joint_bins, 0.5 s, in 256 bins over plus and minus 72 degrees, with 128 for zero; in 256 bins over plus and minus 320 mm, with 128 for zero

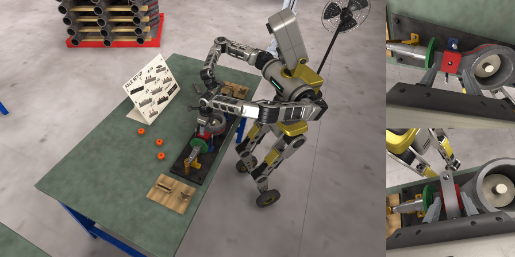R joints 93 60 -101 113 -60 79 -87, 328 -180 967, -37 37 -85, 72 70 0, 47. L joints 106 6 -113 67 -66 77 9, 516 11 993, 1 0 -100, -73 -69 0, 58. Torso joints 426. Base. Camera 878 791 1933, -24 -63 -74, -94 35 1

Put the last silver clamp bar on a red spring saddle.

132 129 130 130 129 132 132 109 128 128 128 128 128 128 128 134 128 128 128 128
